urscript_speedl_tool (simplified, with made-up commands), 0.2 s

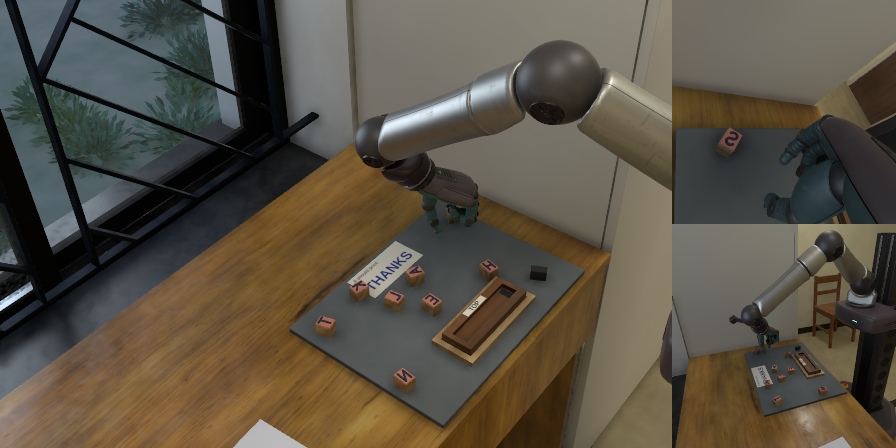R 140 976 1130, 5 100 1, 98 -5 18, 21, tips 15 22 124, 15 72 125, 6 44 74, -10 40 66, -21 39 60. Camera 1040, -4 65 76, 100 6 0

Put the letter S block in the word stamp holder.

speedl(in_tool([0.080, 0.031, -0.030, -0.01, 0.01, -0.09]), a=5)
rq_move(200)
set_thumb([0.000, 0.000, 0.000])
set_index([0.000, 0.000, 0.000])
set_middle([0.000, 0.000, 0.000])
set_ring([0.000, 0.000, 0.000])
set_little([0.000, 0.000, 0.000])
